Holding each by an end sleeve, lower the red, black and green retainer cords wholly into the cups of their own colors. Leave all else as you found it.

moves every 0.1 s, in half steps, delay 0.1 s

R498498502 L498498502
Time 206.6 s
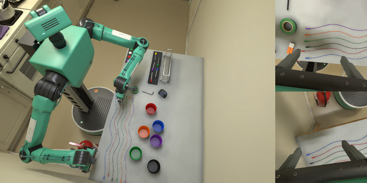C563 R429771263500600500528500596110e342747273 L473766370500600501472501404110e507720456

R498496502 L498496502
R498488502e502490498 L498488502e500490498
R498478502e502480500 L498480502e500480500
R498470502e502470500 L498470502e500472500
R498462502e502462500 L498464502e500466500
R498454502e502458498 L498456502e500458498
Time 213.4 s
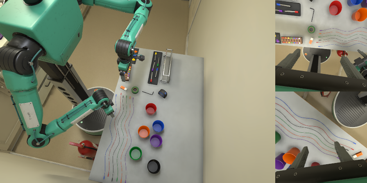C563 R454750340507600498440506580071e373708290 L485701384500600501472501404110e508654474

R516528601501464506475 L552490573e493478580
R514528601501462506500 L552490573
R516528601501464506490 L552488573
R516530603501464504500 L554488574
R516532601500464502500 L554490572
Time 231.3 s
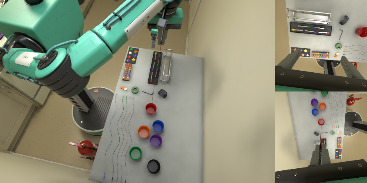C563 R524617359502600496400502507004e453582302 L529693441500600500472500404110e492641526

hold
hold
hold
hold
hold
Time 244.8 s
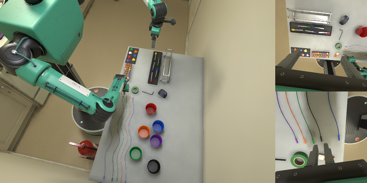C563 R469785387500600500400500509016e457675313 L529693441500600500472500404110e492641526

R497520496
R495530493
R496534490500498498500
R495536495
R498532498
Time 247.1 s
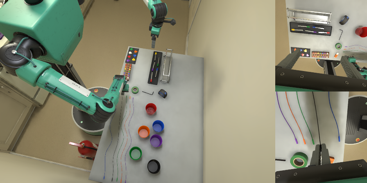C563 R469783387501600500400501508004e457675313 L529693441500600500472500404110e492641526

R497380521
R497376521498498500500
R499374518
R497374517498498502500e524426498
R496370515498496500500e522422500
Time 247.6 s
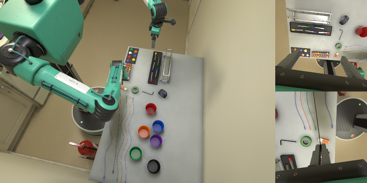C563 R469750393501600499400501506004e464658309 L529693441500600500472500404110e492641526

R498372514496496501500e518424501
R498372512496496501500e516420501
R498372512498496500500e512418500
R500372510498496500500
R502370510496496501500
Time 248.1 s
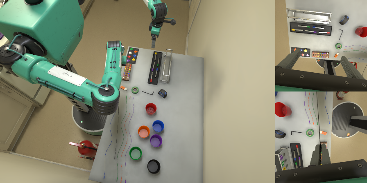C563 R470714396501600497400501503004e468635309 L529693441500600500472500404110e492641526

R502374510496496501500
R503378504496496503500
R503384495496496503500e491428497
R503394481496496501500
R503404465496494501500
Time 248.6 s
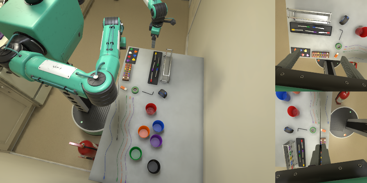C563 R471681397501600493400501499004e468615309 L529693441500600500472500404110e492641526

R501420445496494501500
R502436425494496501500
R503450406494496501500
R501458391494496501500e438484413
R499462381494496501500e427488408
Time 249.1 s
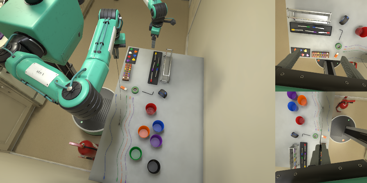C563 R473663378501599489400500494004e458604295 L529693441500600500472500404110e492641526

R499462377494494501500e419494410
R497458381494494501500e418496420
R496450385494496501500e418496430
R497438395494496499500e418480444
R499430405494496499500e421462460
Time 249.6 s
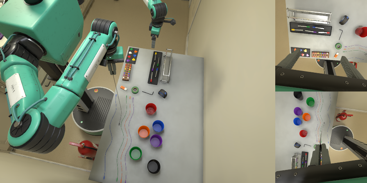C563 R472650345500599485401499490004e435601271 L529693440500600500472500404110e492641526

R503422415494496501500e425446475
R507420420494496501500e431440489
R518420422494496499500e442448495
R528426423494496499500e454454501
R544436418495498497500e468462505
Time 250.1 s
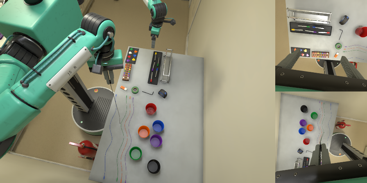C563 R475631324501598481401498486004e414588264 L529693440500600500472500404110e492641526

R557448414495498497500e481470507
R566460408495496497500e499484508
R574468407495496495500e515498508
R581478408495498495500e528506508
R581488408495498495500e536508510
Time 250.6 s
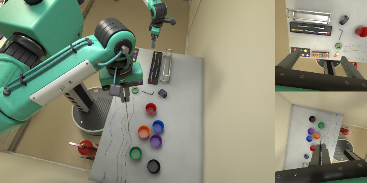C563 R491618299504597478401500483004e409582266 L529693440500600500472500404110e492641526

R577494413e536508512
R571496422497498494500e539506516
R562498429497500494500
R553502437497500494500
R547502442497500494500
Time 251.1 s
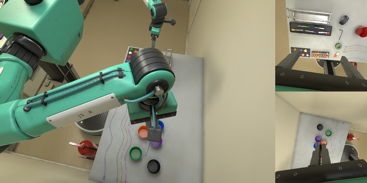C563 R512616273507597476402503482004e418583268 L529693440500600500472500404110e492641526

R544504446
R542504449497500496500
R539504453e540504524
R524502474
hold
